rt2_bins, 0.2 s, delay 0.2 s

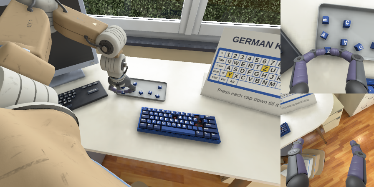R 316 -383 280, 60 13 -79, 8 -99 -11, 126, tips 0 -74 146, 0 74 147. L 339 451 11, 25 24 -94, 69 -73 0, 10, tips 0 14 130, 0 -12 131. Base. Head 46 46. Camera 81 58 481, 48 50 -72, 72 -69 0

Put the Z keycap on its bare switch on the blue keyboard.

0 128 128 128 128 128 128 0 128 128 128 128 128 128 129 122 141 115 128 162 255 128 128 128 128 128 128 128 128 128 128 128
